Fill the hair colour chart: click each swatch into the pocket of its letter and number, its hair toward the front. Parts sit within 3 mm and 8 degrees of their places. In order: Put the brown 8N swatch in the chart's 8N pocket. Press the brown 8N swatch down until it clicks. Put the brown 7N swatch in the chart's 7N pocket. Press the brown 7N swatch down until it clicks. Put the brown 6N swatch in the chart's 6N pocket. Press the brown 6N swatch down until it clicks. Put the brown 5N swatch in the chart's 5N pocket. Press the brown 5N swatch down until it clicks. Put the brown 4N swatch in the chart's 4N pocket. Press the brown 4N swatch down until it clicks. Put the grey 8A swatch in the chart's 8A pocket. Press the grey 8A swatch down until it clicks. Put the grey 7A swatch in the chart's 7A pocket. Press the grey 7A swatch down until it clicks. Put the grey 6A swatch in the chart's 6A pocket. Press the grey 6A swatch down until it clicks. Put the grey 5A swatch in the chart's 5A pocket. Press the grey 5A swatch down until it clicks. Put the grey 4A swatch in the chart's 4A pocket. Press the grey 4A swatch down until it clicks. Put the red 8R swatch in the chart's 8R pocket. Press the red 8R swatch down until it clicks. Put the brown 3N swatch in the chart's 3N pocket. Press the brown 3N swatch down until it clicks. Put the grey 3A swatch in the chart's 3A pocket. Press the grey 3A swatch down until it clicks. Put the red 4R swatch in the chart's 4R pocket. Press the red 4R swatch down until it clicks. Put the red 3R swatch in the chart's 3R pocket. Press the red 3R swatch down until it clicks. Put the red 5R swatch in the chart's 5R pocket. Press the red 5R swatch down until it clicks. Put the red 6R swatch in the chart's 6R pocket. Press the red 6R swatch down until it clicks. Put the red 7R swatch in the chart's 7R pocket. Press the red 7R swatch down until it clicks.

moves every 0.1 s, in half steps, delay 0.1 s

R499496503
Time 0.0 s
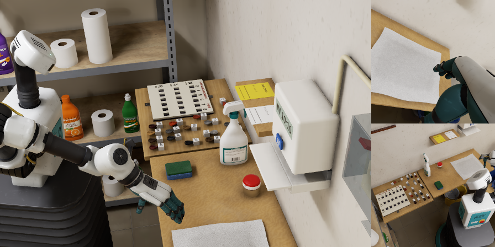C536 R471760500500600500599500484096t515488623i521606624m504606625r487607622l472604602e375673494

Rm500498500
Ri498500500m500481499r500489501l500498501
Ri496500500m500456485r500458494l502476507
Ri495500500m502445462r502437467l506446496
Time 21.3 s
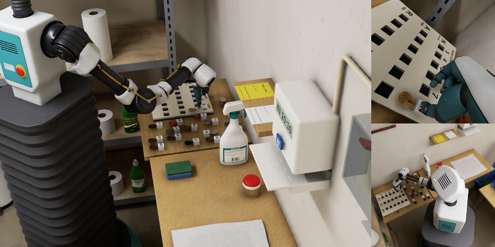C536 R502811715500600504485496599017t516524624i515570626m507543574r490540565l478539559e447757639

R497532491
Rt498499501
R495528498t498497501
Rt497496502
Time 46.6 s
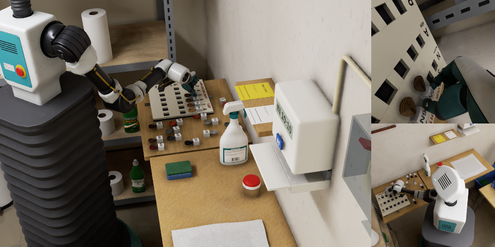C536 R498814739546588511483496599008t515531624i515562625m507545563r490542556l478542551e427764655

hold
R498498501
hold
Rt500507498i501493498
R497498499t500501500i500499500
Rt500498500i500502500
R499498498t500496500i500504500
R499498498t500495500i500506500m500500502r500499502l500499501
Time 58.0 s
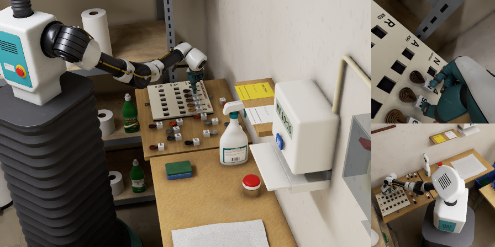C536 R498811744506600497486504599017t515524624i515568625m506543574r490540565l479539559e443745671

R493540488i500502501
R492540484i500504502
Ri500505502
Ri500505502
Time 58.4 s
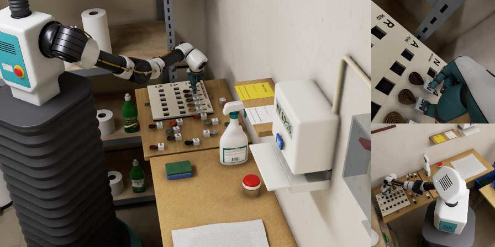C536 R498811744506600499486502599015t515525624i515566624m506543574r490540565l479539559e444744672

R493538486i500506502
R493524488t500495500i500510502
R495500491i500512502
R495484493494504500500i500512502
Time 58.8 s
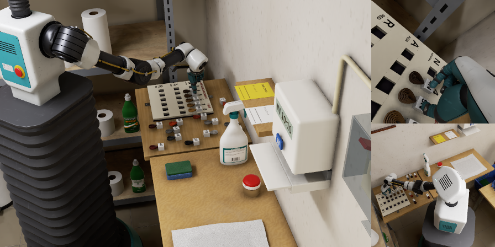C536 R498811743505600497486503599021t515522624i515570625m506543574r490540565l479539559e444745671

R496478495496508501500t500499500
R497478486500518500500i500501500
R498486471500532500500t500501500i500495499
R501494457500548500500i500494499
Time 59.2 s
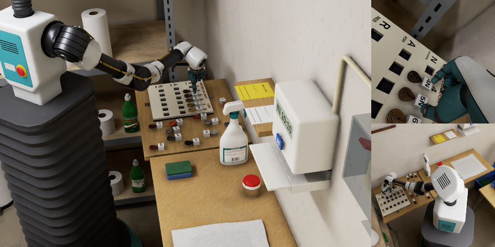C536 R498808741504600495498505600025t515521624i515577626m506543574r490540565l479539559e440751666

R505496449502558499500
R507498444502564499500
R507498444502568499500
R507496444503570501500
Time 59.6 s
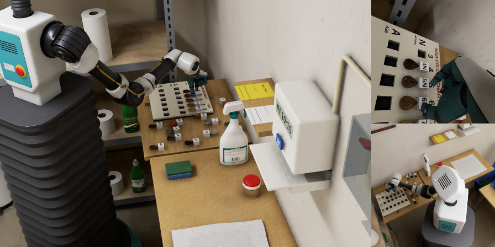C536 R500808730502600495540503591022t515521624i515573625m506543574r490540565l479539559e433761654

R505498443503568501500
R506498440502570499500
R506498440502572499500
R506496440502572499500
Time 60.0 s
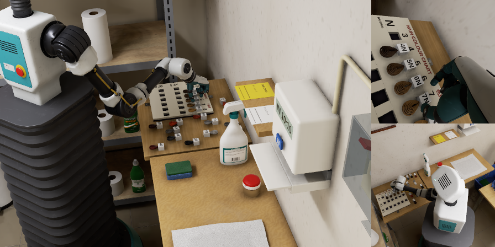C536 R502808718500600497579502562022t515521624i515573625m506543574r490540565l479539559e427766647

R506498440500572500500
R506498440499572498500
R506498440499574498500
R506498440501574497500
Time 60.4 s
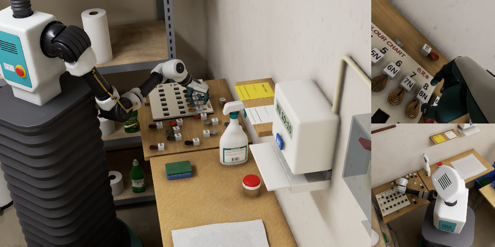C536 R503808706500600498599501516022t515521624i515573625m506543574r490540565l479539559e424768645

R506498440501572497500
R508498440499572498500
R508498442499572498500
R508498440499574498500
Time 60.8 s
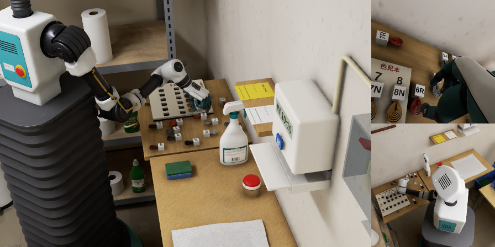C536 R505808694501600499594499466022t515521624i515573625m506543574r490540565l479539559e425767645

R506496440499574498500
R506496440497572499500
R506496440497572499500
R508496440497572499500
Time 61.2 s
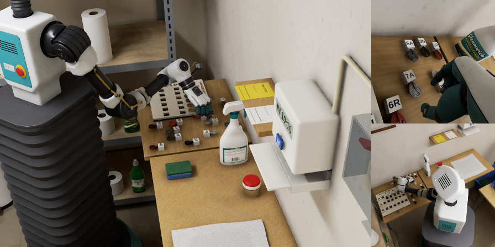C536 R507808681501600498565497424022t515521624i515573625m506543574r490540565l479539559e430765647

R508496440499572498500
R508498446497566499500
R505502456497556499500
R502506470498538501500
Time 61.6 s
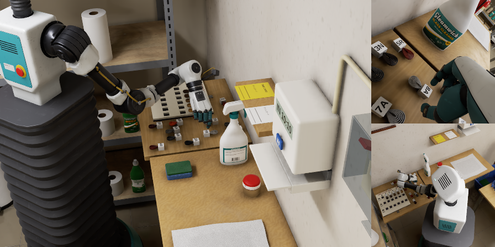C536 R509809670501600496525496403022t515521624i515573625m506543574r490540565l479539559e438760647

R499512481500522500500
R497512492500508500500
hold
R498498501500500500500
